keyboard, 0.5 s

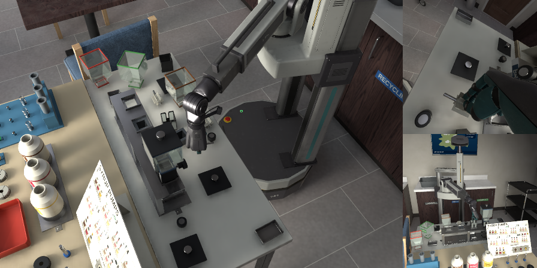R -11 1215 860, -2 89 45, 5 45 -89, 0, tips 15 41 121, 24 53 121, 6 56 121, -8 28 65, -17 31 58. Base. Camera 1322, -1 80 60, 100 1 0

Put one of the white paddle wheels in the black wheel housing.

> a61 r112 s4 k11 q6 l4 ring -1 1 -1 little 0 0 -2
